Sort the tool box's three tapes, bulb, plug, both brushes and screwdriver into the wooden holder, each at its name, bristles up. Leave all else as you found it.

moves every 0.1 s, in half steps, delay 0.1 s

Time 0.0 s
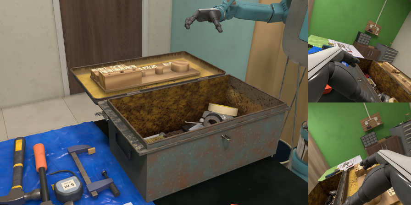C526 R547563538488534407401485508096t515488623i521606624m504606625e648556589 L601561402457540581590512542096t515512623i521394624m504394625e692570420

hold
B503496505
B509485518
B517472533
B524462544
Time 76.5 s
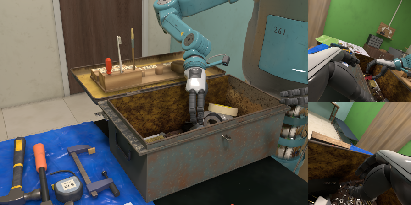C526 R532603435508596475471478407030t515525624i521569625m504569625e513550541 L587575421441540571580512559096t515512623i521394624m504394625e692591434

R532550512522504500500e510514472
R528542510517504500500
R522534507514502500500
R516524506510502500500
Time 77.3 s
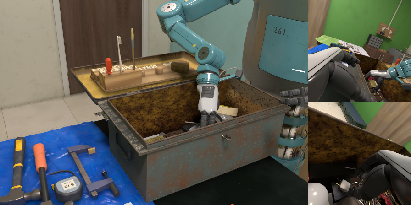C526 R540616439508599493468496405030t515524624i521569625m504569625e516554532 L587575421441540571580512559096t515512623i521394624m504394625e692591433

hold
R502514499
R502528499
R502532499
R501528497498500501500
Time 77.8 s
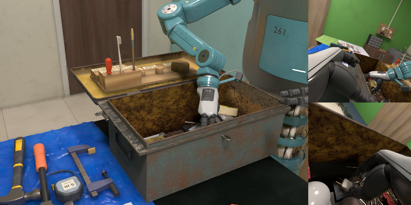C526 R540619439508599493468496405030t515524624i521569625m504569625e517556532 L587575421441540571580512559096t515512623i521394624m504394625e692591434

R501528497
R502524499
R502520499
R500518500
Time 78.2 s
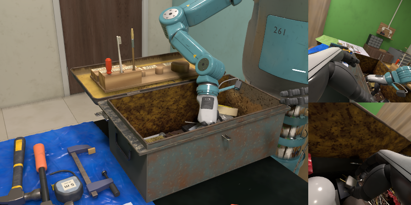C526 R541625438507599493469495405030t515524624i521569625m504569625e519559531 L587575421441540571580512559096t515512623i521394624m504394625e692591434

R499514498
R499512498
hold
hold
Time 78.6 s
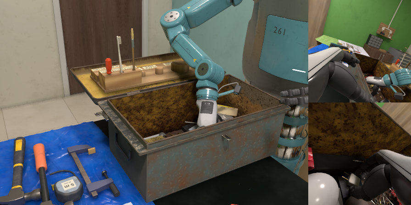C526 R540628438507599493468495405030t515525624i521569625m504569625e520561531 L587575421441540571580512559096t515512623i521394624m504394625e692591434

hold
R503500501t500504500i500496500m500495500
hold
Ri500496500m500495500
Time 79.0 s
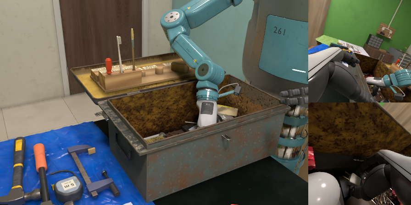C526 R541628438507599493468495405026t515526624i521567625m504567625e520561531 L587575421441540571580512559096t515512623i521394624m504394625e692591434

Rt500503500i500496500m500495500
Ri500496500m500498500
Rt500498500i500496500m500501500
Rt500503499i500499499m500498499
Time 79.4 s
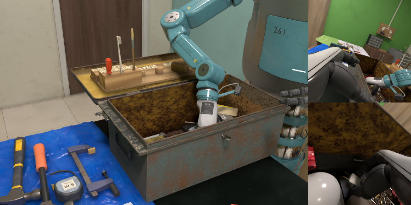C526 R541628438507599493468495405021t515528624i521564625m504564626e520561531 L587575421441540571580512559096t515512623i521394624m504394625e692591434

Rt501509498i500497499m500496499
Rt501514497i500494498m500495498
hold
Ri500492498m500495498
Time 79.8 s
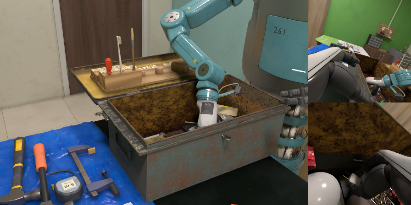C526 R541628438507599493468495405019t516529624i521563625m504563625e520561531 L587575421441539571580512559096t515512623i521394624m504394625e692591434

hold
hold
R499494503
R498488504e493486500
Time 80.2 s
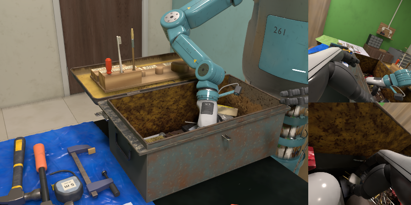C526 R541628438507599493468495405019t515529624i521563625m504563625e520561531 L587575421441539571580512559096t515512623i521394624m504394625e692591434

R498482504
R498480504
R498476504
R497472502
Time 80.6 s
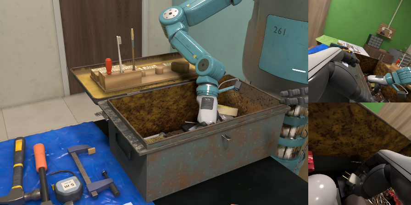C526 R540624439507599493468495405019t515529624i521563625m504563625e518559532 L587575421441539571580512559096t515512623i521394624m504394625e692591434

R498472501
R498476501
R499484503
R500492500
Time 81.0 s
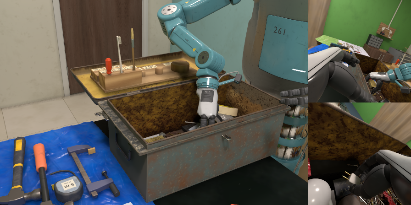C526 R540619440507599493468495405019t515529624i521563625m504563625e517556533 L587575421441539571580512559096t515512623i521394624m504394625e692591434

hold
hold
hold
R499490498503496498500
R501480497507492495500
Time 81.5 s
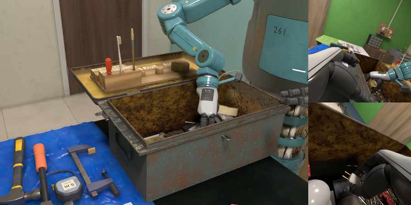C526 R540618440507599493468495405019t515529624i521563625m504563625e517555533 L587575421441539571580512559096t515512623i521394624m504394625e692591434

R500478493509488492500
R500484490512486489500
R502484489515482487500
R502482489516478484500
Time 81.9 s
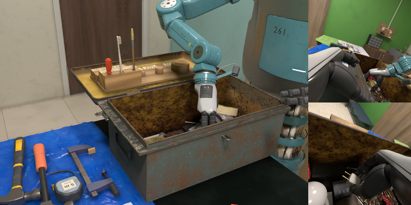C526 R540614439513599500476503403019t515529624i521563625m504563625e515550530 L587575421441540571580512559096t515512623i521394624m504394625e692591434

R498476494514472485500
R495472503508468487500e495472489
R491468518499466491500e489478512
R487466531491464497500
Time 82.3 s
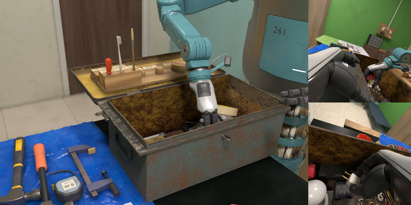C526 R540610438522597513497514401019t515529624i521563625m504563625e514543525 L587575421441539571580512559096t515512623i521394624m504394625e692591434

R485466539487464502500
R484466545483466504500
R483468546481468504500
R481468547481468504500
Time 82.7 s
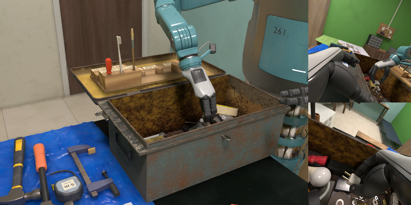C526 R537602446518598509522505403019t515529624i521563625m504563625e511541534 L587575421441539571580512559096t515512623i521394624m504394625e692591433

R481468547481468504500
R483468546481468504500
R483468546481468504500
R483470546481468504500
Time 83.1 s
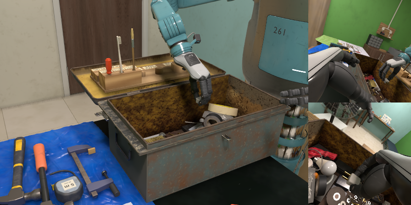C526 R533595455514599498545492411019t515529624i521563625m504563625e510541547 L587575421441539571580512559096t515512623i521394624m504394625e692591433

R480468545481468504500
R480468545482468505500
R480468545482468505500
R481472547482466505500e505492535
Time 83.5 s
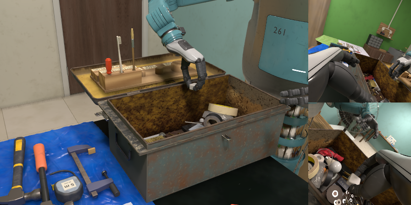C526 R529588465512598486564481426019t515529624i521563625m504563625e511541558 L587575421441539571580512559096t515512623i521394624m504394625e692591433

R477474552483466504500e504490531
R473476557489464505500e505490528
R469484565495464506500e503490522
R468492570498464508500e502488521
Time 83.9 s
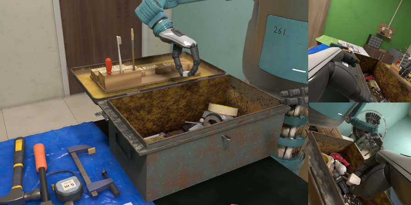C526 R525582476513597478582476447019t515529624i521563625m504563625e512540565 L587575421441539571580512559096t515512623i521394624m504394625e692591434

R466500571504466509500
R466504571508466509500
R467504569510468508500
R469506565511472509500
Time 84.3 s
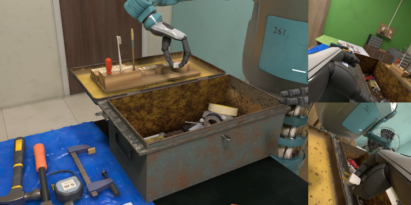C526 R518581491513597482594482470019t515529624i521563625m504563625e513538569 L587575421441540571580512559096t515512623i521394624m504394625e692591433

R470508559511474509500
R472508555510476508500
R475506549509478506500
R478506546507480507500
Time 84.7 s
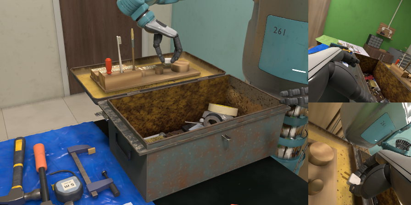C526 R512583505510599490599489488019t515529624i521563625m504563625e513537571 L587575421441540571580512559096t515512623i521394624m504394625e692591433

R481508540507484507500e502492506
R483510536506486505500e501492504
R488516528505488504500e501496504
R492520520504490502500
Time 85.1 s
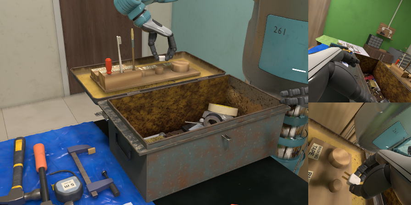C526 R508584513507600495600493499019t515529624i521563625m504563625e514535572 L587575421441540571580512559096t515512623i521394624m504394625e692590434

R495520511502494503500
R498518504
R500512500
R500506500
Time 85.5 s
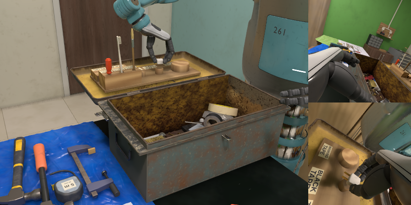C526 R506588517505600498600495505019t515529624i521563625m504563625e514536573 L587575421441540571580512559096t515512623i521394624m504394625e692591433

hold
hold
hold
R500504500
R498508501
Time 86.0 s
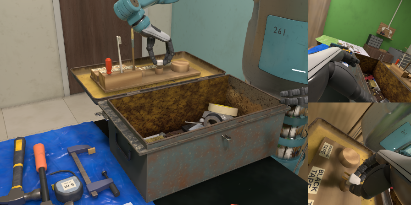C526 R506589517505600498600495505019t515529624i521563625m504563625e514536573 L587575421441540571580512559096t515512623i521394624m504394625e692591433

R497508499
R499508498
R502508499
R500506500
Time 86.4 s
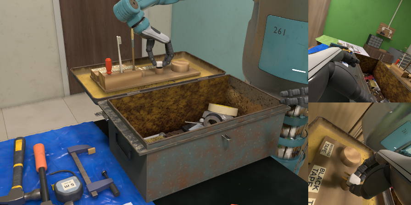C526 R506591517505600498600495505019t515529624i521563625m504563625e514537572 L587575421441540571580512559096t515512623i521394624m504394625e692591433

hold
hold
hold
Rt500506499i499496499m500498500
Rt501500500i500499500m500499500
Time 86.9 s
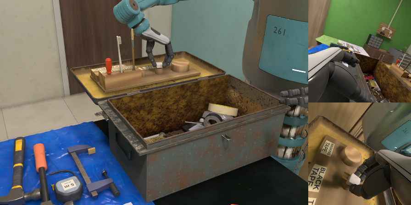C526 R506592517505600498600495505019t515529624i521563625m504563625e514537572 L587575421441539571580512559096t515512623i521394624m504394625e692591433

Rt500499500i500501500m500501500
Rt500499500i500502500m500502500
Rt500499500i500503500m500503500
Rt500498500i500503500m500503500
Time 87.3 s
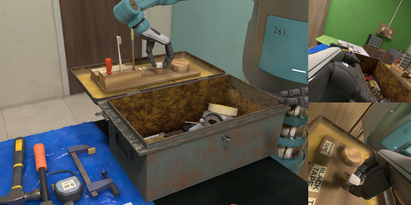C526 R506592517505600498600495505022t516527624i521564625m504564626e514537572 L587575421441539571580512559096t515512623i521394624m504394625e692591433

Rt500495500i500506500m500506500
hold
Rm500504500
hold
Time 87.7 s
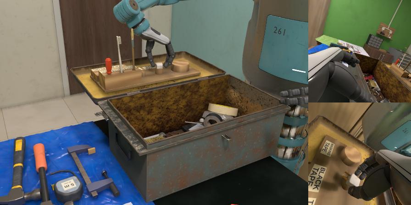C526 R506592517505600498600495505032t516523624i521570625m504570626e514537572 L587575421441539571580512559096t515512623i521394624m504394625e692591433

hold
hold
R500490500
R500480500
R500472500
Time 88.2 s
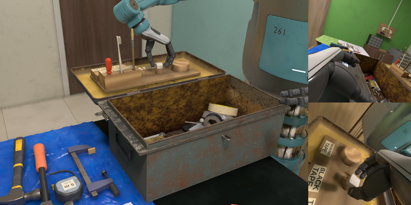C526 R506591517505600498600495505034t515522624i521571625m504571626e514537572 L587575421441540571580512559096t515512623i521394624m504394625e692591433

R498470501500502500500
R498480501500518500500
R500494500502536499500
R500500500503556498500
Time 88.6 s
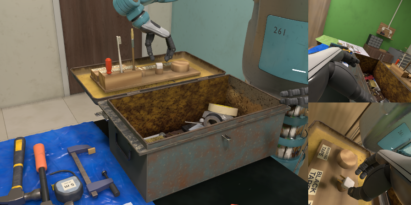C526 R506585517505600498600495500034t515522624i521571625m504571626e514535574 L587575421441539571580512559096t515512623i521394624m504394625e692591433

R500500500503574498500
R500500500503582498500
R501500502503582498500
R498500501503582498500
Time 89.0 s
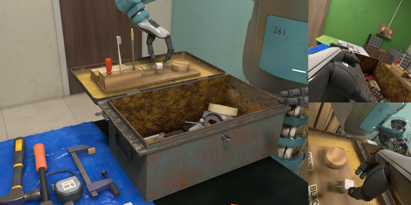C526 R506585517505600498587495452034t516522624i521571625m504571626e519534584 L587575421441539571580512559096t515512623i521394624m504394625e692591433

R500500500503584498500
R500500500504584499500
R500500500504582499500
R500500500502582499500
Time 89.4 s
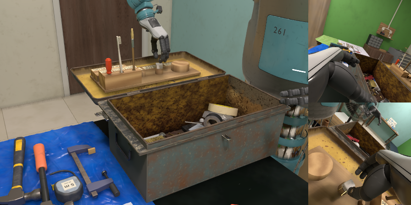C526 R506586517505600499543497410034t516522624i521571625m504571626e527529597 L587575421441539571580512559096t515512623i521394624m504394625e692591433

R501500502502582499500
R501500502502580499500
R500500500503576498500
R502500499503576498500
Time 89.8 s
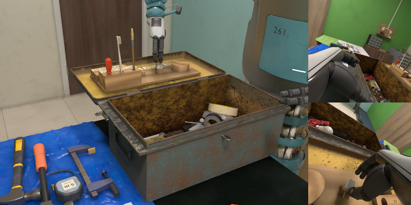C526 R506586517505600498484499401034t516522624i521571625m504571626e535523605 L587575421441539571580512559096t515512623i521394624m504394625e692591433

R502500499503576498500
R500498500503578498500
R497498499504582499500
R496498498503584501500
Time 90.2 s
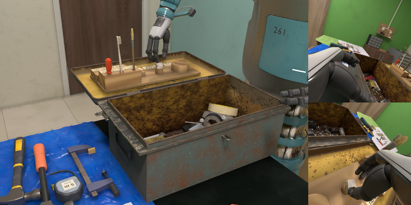C526 R506586517506600498434503425034t516522624i521571625m504571626e536522606 L587575421441539571580512559096t515512623i521394624m504394625e692591433

R499500498503584501500
R500500500504574499500
R497500499504556499500e460522455
R499502498508534502500
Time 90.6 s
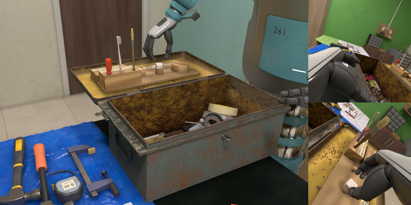C526 R506585517505600497403504475034t516522624i521571625m504571626e528529598 L587575421441540571580512559096t515512623i521394624m504394625e692591433

R499500496517514503500
R503504493526502502500
R500504490529500504500
R502506489533500506500
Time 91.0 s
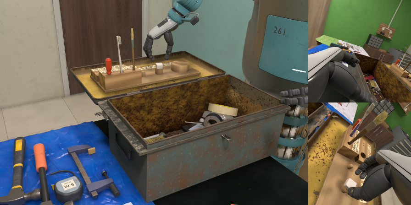C526 R506586517503600507401504490034t516522624i521571625m504571626e521532589 L587575421441540571580512559096t515512623i521394624m504394625e692591434

R502506489533498506500
R502504492531498506500
R502504492528498505500e478496443
R503504491524500503500e477472445
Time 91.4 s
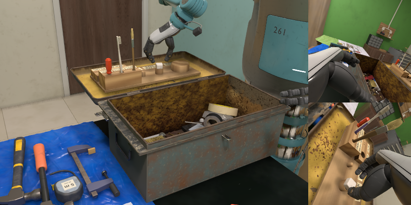C526 R506586516499595531401502490034t516522624i521571625m504571626e515537575 L587575421441540571580512559096t515512623i521394624m504394625e692591434

R503504493519500504500e481456450
R499502496517500503500e485458457
R498500497513500501500
R499500498508500502500e495484479
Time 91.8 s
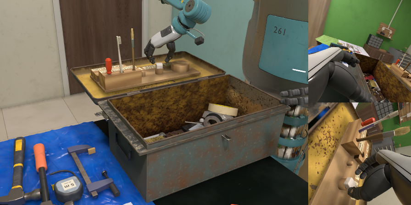C526 R506587515497589545400501490034t516522624i521571625m504571626e510530564 L587575421441539571580512559096t515512623i521394624m504394625e692591434

hold
hold
hold
R500502500e499492498
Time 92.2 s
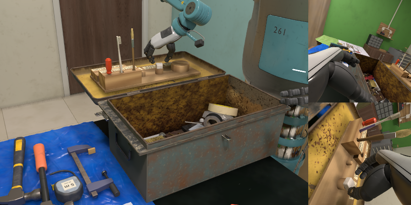C526 R506587515496587548400501490034t516522624i521571625m504571626e510528561 L587575421441540571580512559096t515512623i521394624m504394625e692591434

R501508502500496500500e501492497
R502514503501494502500e500496500
R502518506500494500500e501496502
R502516506500496500500e502498499
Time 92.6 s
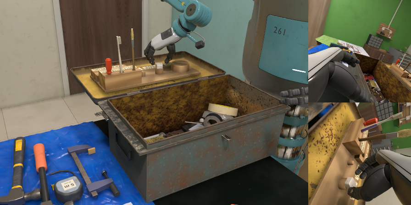C526 R506589515494587548401500488034t516522624i521571625m504571626e510526561 L587575421441540571580512559096t515512623i521394624m504394625e692591433

R501514504
R499512503500498500500
R499510503
R499508503
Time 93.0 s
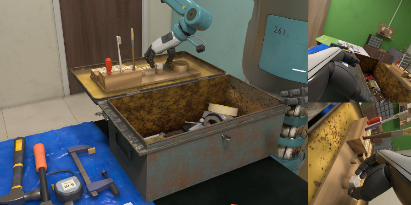C526 R506592516493587548401500486034t516522624i521571625m504571626e510527561 L587575421441539571580512559096t515512623i521394624m504394625e692590434

hold
R500502500
hold
hold
Rt500504500i500497500m500497500
